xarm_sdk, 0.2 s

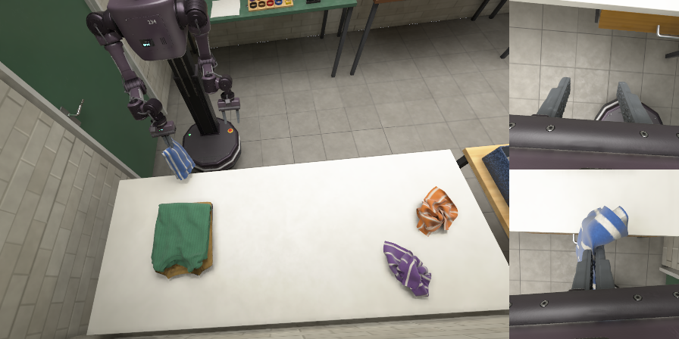R 555 12 1035, 37 4 -93, 11 -99 0, 3. L 399 317 984, 40 -1 -92, -1 -100 0, 58. Base. Camera 1233 479 2014, -45 -5 -89, 6 99 -9
right.set_servo_cartesian([555.2, 11.5, 1035.2, -179.9, -22.0, 6.5])
right.set_gripper_position(27)
left.set_servo_cartesian([399.2, 317.2, 983.9, 179.8, -23.8, -0.5])
left.set_gripper_position(451)
base.move(0.0, 0.0, 0.0)

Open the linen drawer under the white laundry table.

right.set_servo_cartesian([555.2, 11.5, 1035.2, -179.9, -21.9, 6.5])
right.set_gripper_position(6)
left.set_servo_cartesian([399.3, 317.4, 983.7, 179.7, -23.7, -0.5])
base.move(0.1, 0.2, 0.0)
